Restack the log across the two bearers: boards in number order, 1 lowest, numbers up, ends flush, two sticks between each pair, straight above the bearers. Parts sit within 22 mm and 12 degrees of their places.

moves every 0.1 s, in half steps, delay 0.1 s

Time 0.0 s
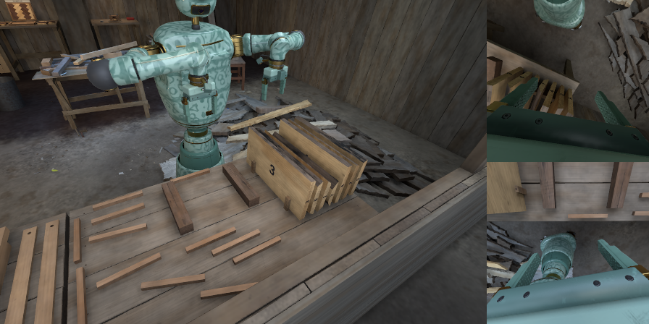C538 R463605458499600500426500433110e395559435 L539604514501600500574499567110e568555579

hold
R500500502
R501500504502500498500
R502500510506500499500
R505500519510500498500e500500500 L498498502
R508500526513500496500e500498500
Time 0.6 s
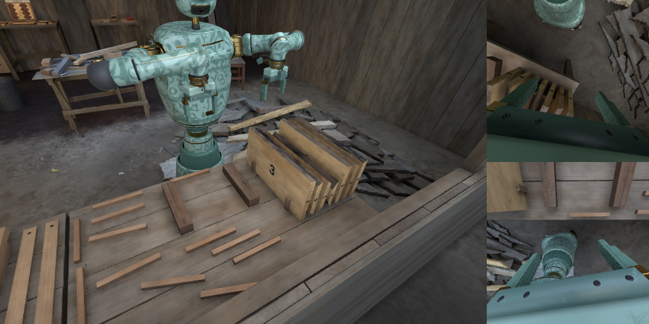C538 R463605460500600503426502433110e395559435 L539604514501600500574499567110e568555579

R511500532517502495500e502500500
R514498541523504494500e502504500
R517494549528506492500e502504500
R520490556532506491500e500504500
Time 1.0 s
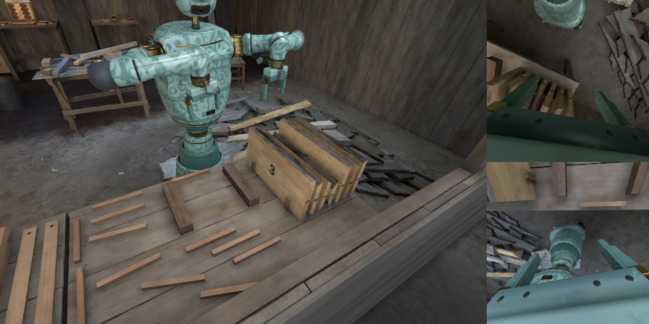C538 R466605468505598519425516436110e395559435 L539604514501600500574499567110e568555579

R523486562538508490500e500506500
R526478567542512490500e498512498
R527470571548516491500e496514497
R531458574554520492500e498510500
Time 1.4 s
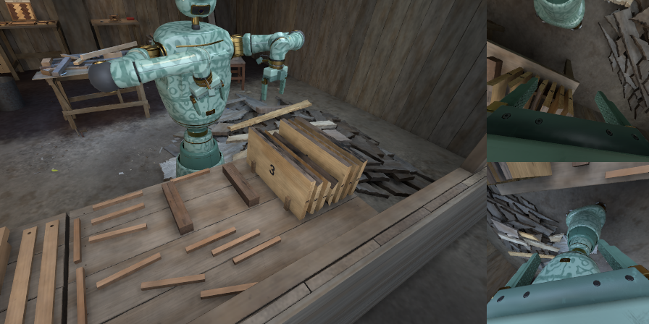C538 R471601482513588546421537451110e396561434 L539604514501600500574500567110e568555579

R537446575558524493500e496508499
R541434571561528495500e500508500
R547424564567532498500e498510500
R551412550573536501500e498512500
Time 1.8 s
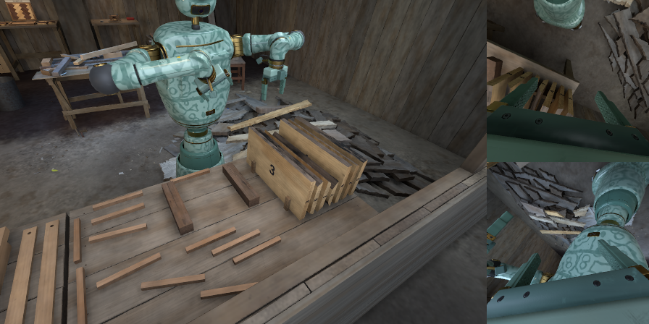C538 R479590495525566571417552481110e396562434 L539604514501600500574499567110e568555579

R556404533576542506500e498514500
R563398514579546512500e498516500
R568398492582548517500e498516500
R571404473586550521500e498516500
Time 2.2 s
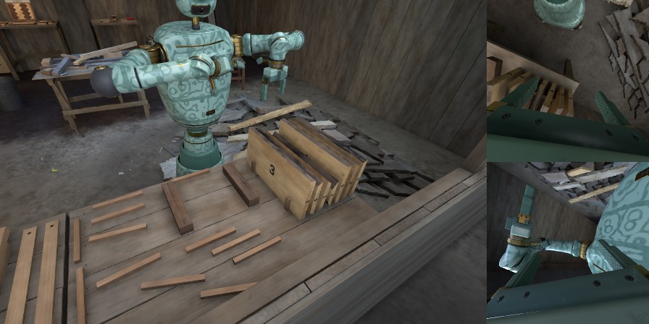C538 R491571501546526585416542533110e396564434 L539604514501600500574499567110e568555579

R575416449587550528500e502514500
R576432427588550534500e500514500
R573456410589552540500e498516500
R566482399588552544500e496518499
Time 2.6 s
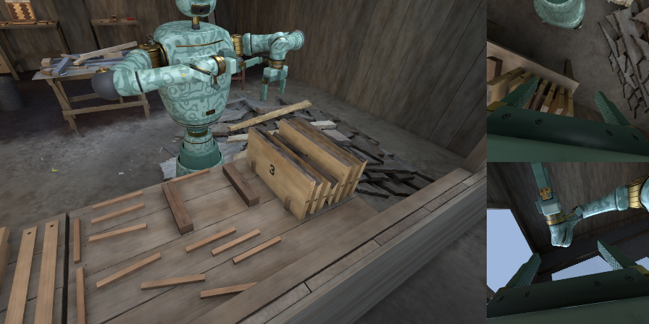C538 R508554487577490563436482575110e396567434 L539604514501600500574500567110e568555579

R561508396586550548500e500516500
R553528419583544551500e510510500
R543538472575534554500e523502497
R533546523564524557500e539494498
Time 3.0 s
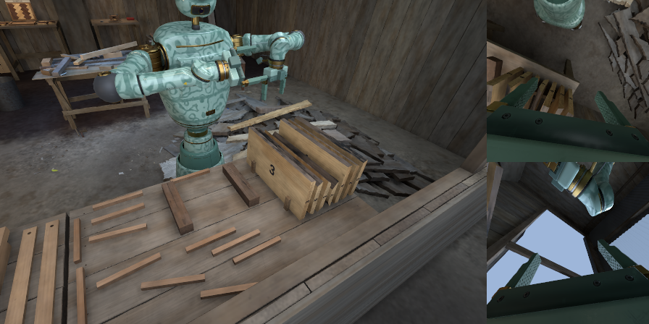C538 R520559471595495531476424560110e398568434 L539604514501600500574499567110e568555579

R520556540559520562500e546490501
R507572519565526565500e536492502
R491588491572536570500e518500499
R476592474574544570500e512504500
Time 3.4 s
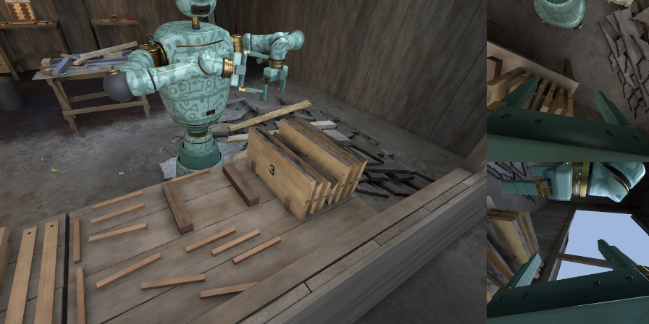C538 R522573475594528518525405518110e405567434 L539604514501600500574500567110e568555579

R463590478568546569500e508506499
R451586490561544566500e510506502
R443578499555540563500e510504502
R437568504547538560500e508504501
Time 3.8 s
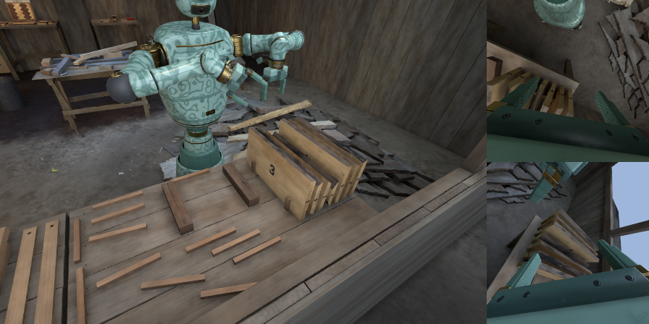C538 R513591472576564512563431464110e407569434 L539604514501600500574500567110e568555579

R434558508538536557500e512504502
R436546510530530553500e508502499
R437538512525526548500e508502499
R442528511520524544500e506504499
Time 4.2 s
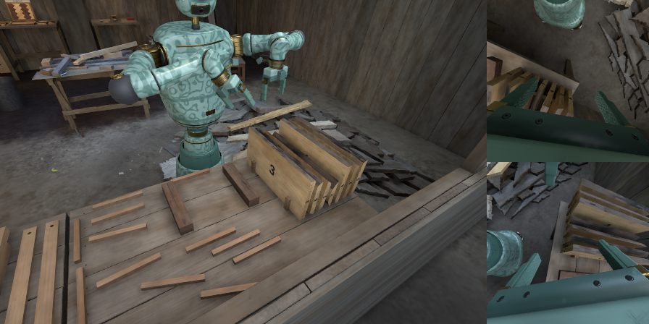C538 R501600474553583514571465439110e408570434 L539604514501600500574500567110e568555579

R446522512516520539500e508504501
R452516509513516532500e506502501
R458510508508514528500e506502501
R467506505505510521500e504502501
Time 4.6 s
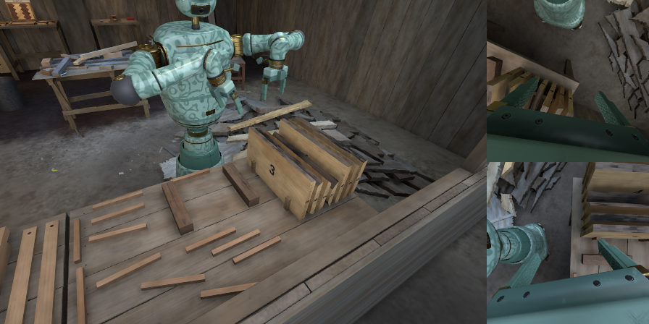C538 R490605476533593518567490427110e409571434 L539604514501600500574500567110e568555579

R475504504503506517500e504500501
R481504503504504513500e504502501
R490502502
R496500501500502502500
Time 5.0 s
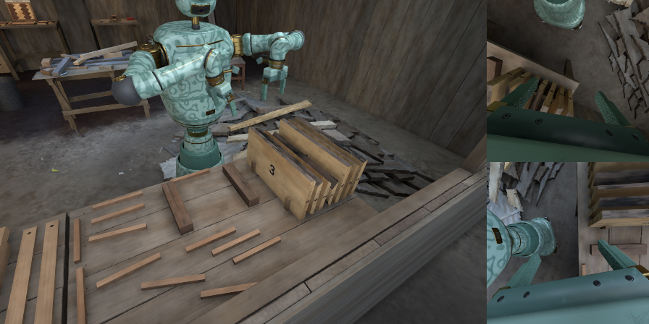C538 R485606477523595519564500423110e410571434 L539604514501600500574500567110e568555579

hold
hold
hold
B501497498
B505487490
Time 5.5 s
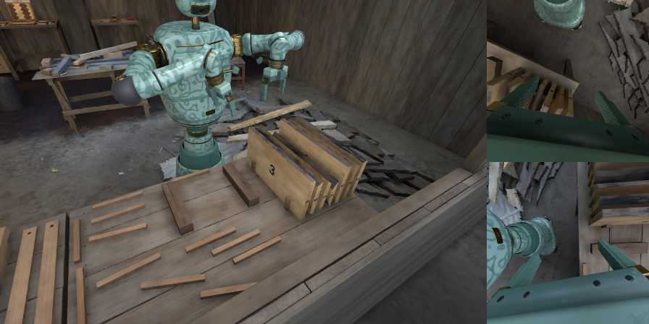C538 R485606477523596519564500423110e409571434 L539604514501600500574500567110e568555579

B510473480
B514458470
B517449463
B518445460
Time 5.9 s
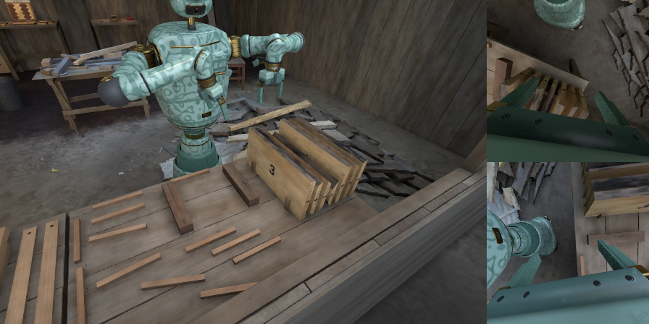C538 R473606462524596517559500419110e391571423 L529604496501600500578500562110e560555555

B517449462
B514457468
B510470477
B505484489
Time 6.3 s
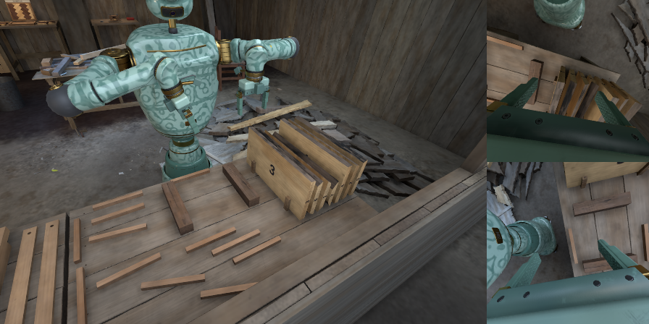C538 R453606442526595515551500414110e372571413 L512604470501600500584499555110e551555531

hold
hold
hold
hold
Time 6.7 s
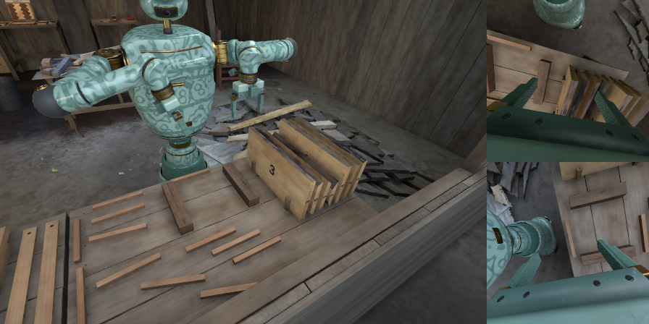C538 R449605439526596514549500413110e367571410 L508604466501600500585500553110e548555525

hold
hold
hold
R500506500497500506482 L504500499500510500489
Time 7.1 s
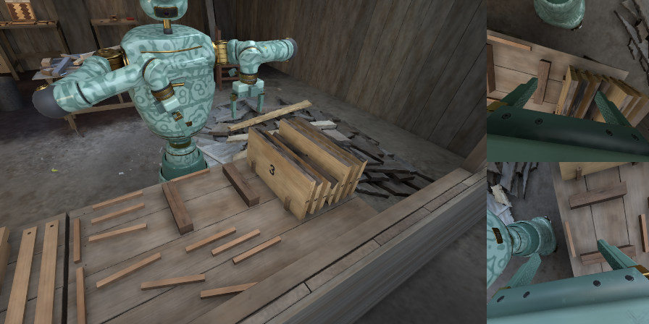C538 R448606438526596514549500413110e367571410 L508604466501600500585499553110e548555525

R500520500492500513460 L509500493500524500470
R506546501486500524460 L523500483498548500500
R508574501481500533467 L538500476498568502485
R508598501483500532500 L547502469498578502500
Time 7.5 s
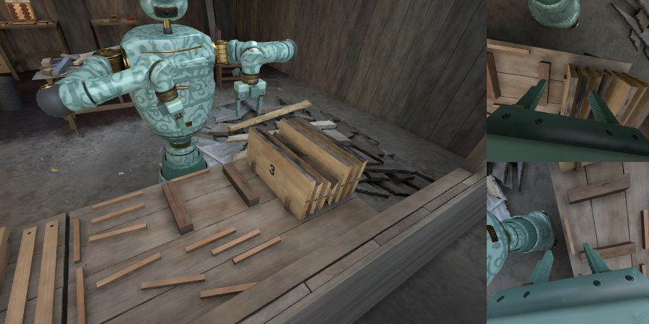C538 R449612438514599507549500413044e376570410 L511604463501600499595500531067e549559524

R504608501488500522500 L552506466498578500485
R500614500494500511500 L553508462496578499500
R498614500e502586514 L555510462496578499484e494546485
R498600502 L557512462496576499500e491546480
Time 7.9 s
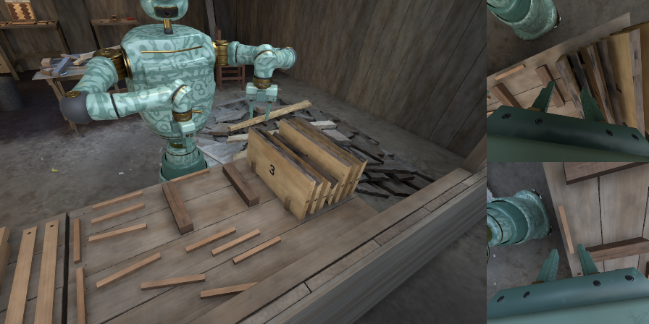C538 R450635438499600500550500413037e383582412 L523605456499600498597501476036e548567522

R498580502 L556512464496576499495e489542478
R500550500 L552512466496576499500e486540474
R500528500 L550512467496576497500
R500510500 L545512469496578497500
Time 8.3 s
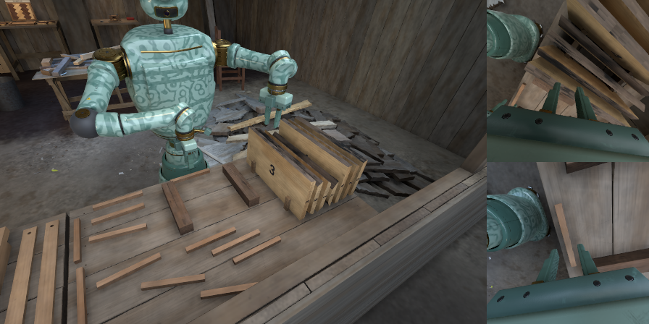C538 R450650439500600500550500413037e382591414 L534608449497600498570501429029e546575517

R498504502 L541512472496578497500
L534512475498580498500e482516473
R500500500 L530512478498580498500e483510477
L525510482497580495500e489504482
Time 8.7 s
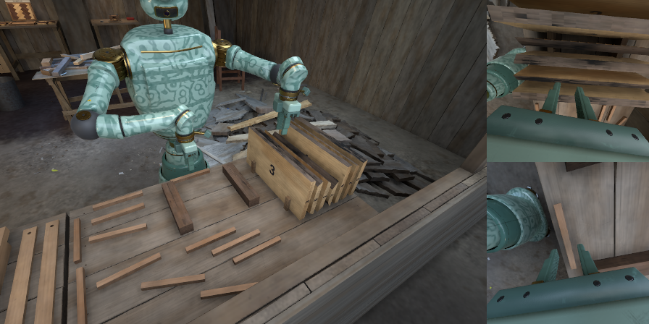C538 R450651439500600500550500413037e381592414 L542610444497600499528500404029e543579513

L523512483497582495500
L521510485497580495500e488508484
L519512485498578498500e485510481
L518510487498576498500e485512481
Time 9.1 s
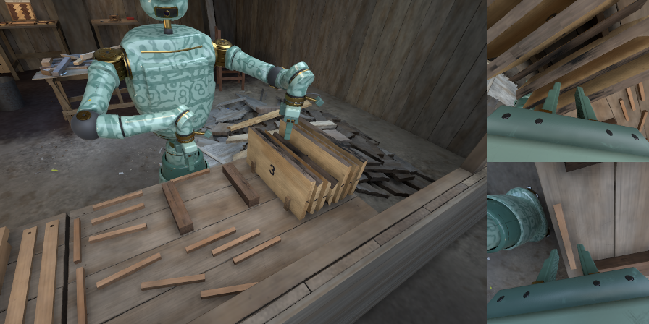C538 R450651439500600500550500413037e381592414 L548614440498600500464499407029e539581508

L518514487498576498500
L521516485496574497500
L520516487496566497500
L514516490498544498500
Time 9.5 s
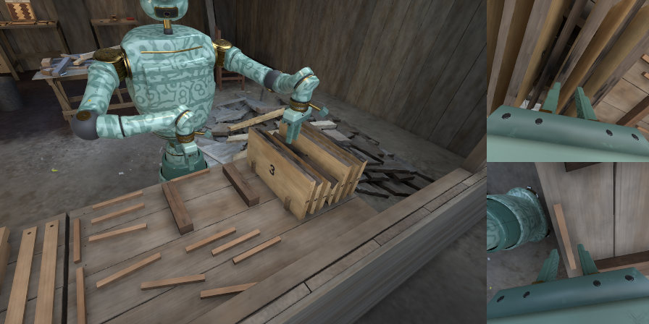C538 R450651438500600500550500413037e381592414 L551616438499600500426499433029e536583504

L509516495500524498500
L502510498
L500504500
L500500500
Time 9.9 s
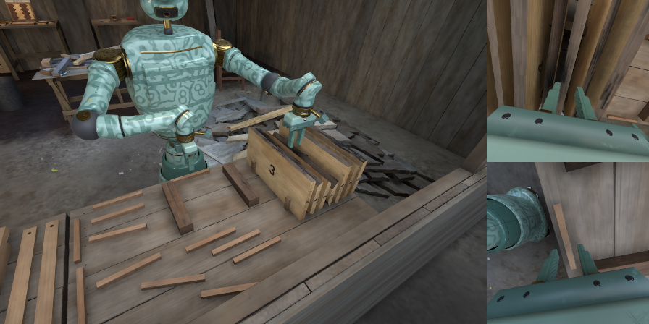C538 R450651438500600500550500413037e381592414 L553620436500600500413500451029e534585502

hold
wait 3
R498498502 L498498502
hold
hold
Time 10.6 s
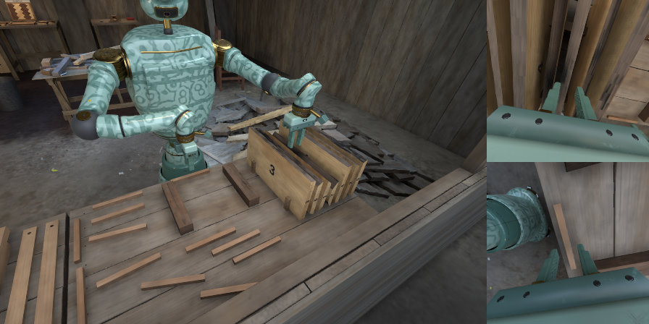C538 R450651439500600500550500413037e381592414 L553620436500600500413500451029e534585502

L500498502
hold
R500500502
R500504502 L504500503498502500500
R499512504 L510504504
R499530504 L508516503
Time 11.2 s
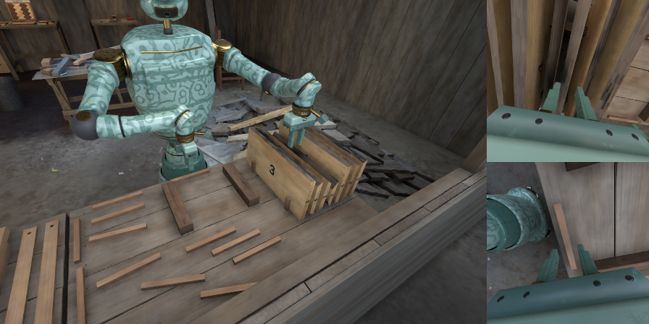C538 R450652439500600500550500413037e381593414 L554620437500600500413500452029e534586503

R500548502 L504528503
R500556502 L500536502
R500552502 L500538500
R500538502 L500536500
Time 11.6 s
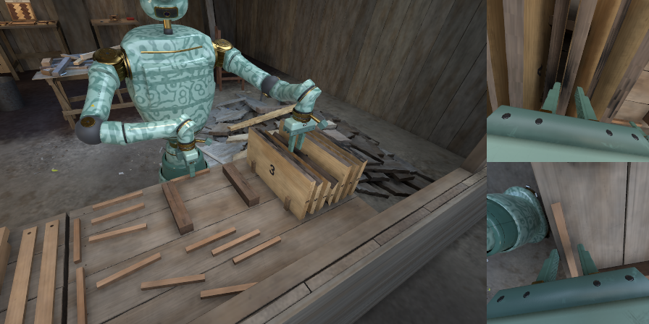C538 R450663439500600500550500413037e381599417 L555627437500600500413500451029e533590504

R500522500 L500534500
L500534502
R500500500500500500463 L498532502
L498522502
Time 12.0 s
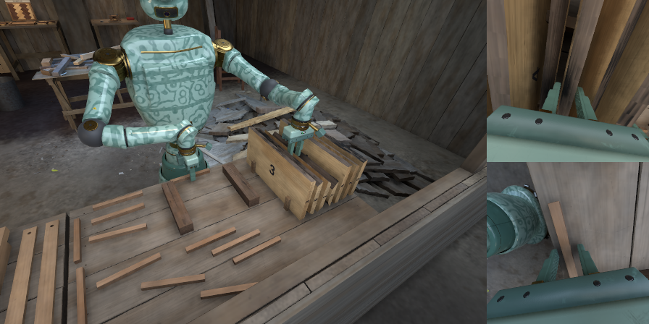C538 R450666439500600500550500413037e381601418 L555633437500600500413500452029e533592504

L500514500
hold
R500500502
hold
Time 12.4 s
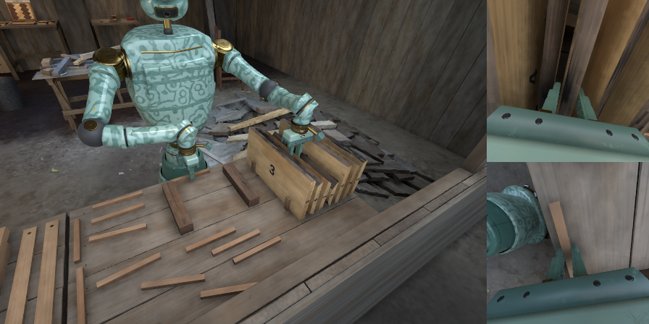C538 R450666439500600500550500413015e381601418 L555636437500600500413500452029e532594504

L498498502500500500471
hold
hold
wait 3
R498492500 L500486500
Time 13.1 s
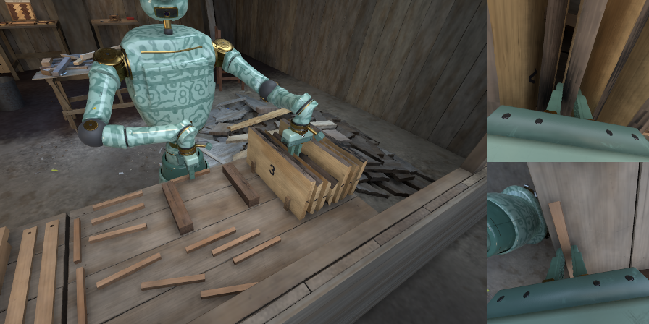C538 R450666439500600500550500413015e381601418 L555636437500600500413500451020e532594504

R498482500 L500466500
R497462495498506500500 L500426500
R490446488498514500500 L500388502
R474444461500534500500 L497366506e520424499
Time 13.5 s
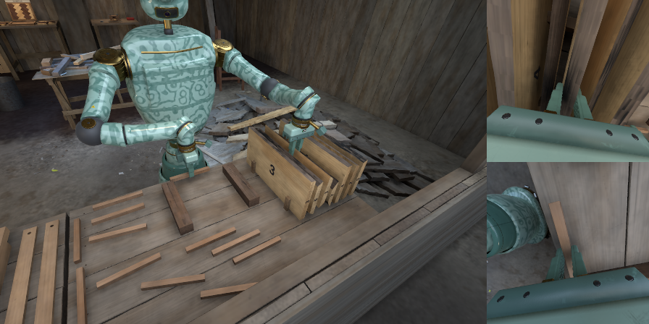C538 R450660438500600499547499412015e381599417 L555627437499600501413499451020e533591504

R458450435502552500500 L492364511e532406515
R443454412500564500500 L485368528498500498500e545396537
R435456401500568500500 L474376547e546398554
R432454394500570500500 L464386559495496503500e543412563
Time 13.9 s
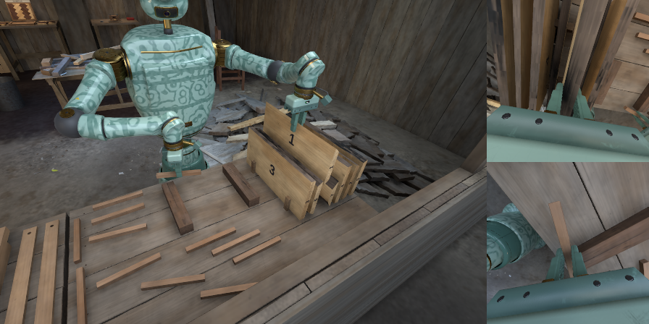C538 R440650424500600500511500401015e371590413 L553602441500600500413500451020e539573506

R430456392500570500500 L455402558493492509500
R432462394500570500500 L444436536490482515500
R432468394500570500500 L438466510487472520500
R432478392498570500500 L431486487484466522500
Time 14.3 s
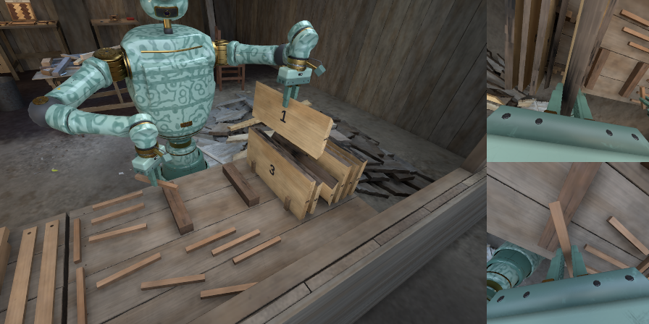C538 R427642401500600501461501408015e356581413 L543586449493600494418491443020e546560518

R433488394498568502500 L431492475482464522500
R438494403500566502500 L432492471480464521500
R448496421500560500500 L436490470480464521500
R466498448498544500500 L436490470479464521500
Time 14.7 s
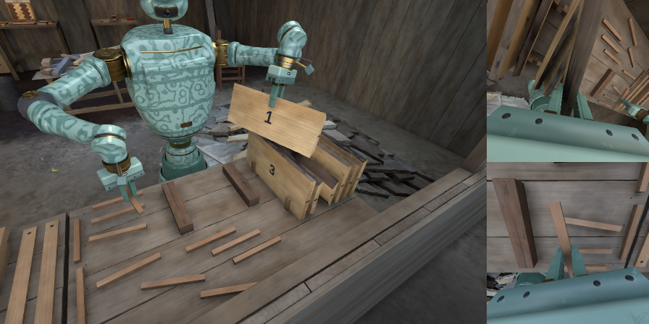C538 R412640378500600501419500441015e350577414 L528585443482595475441469425020e548564521

R484498473498526500500 L436490470477466519500
R493500491 L436490470475466516500
L434492469475464514500e497530493
L428498470474464512500
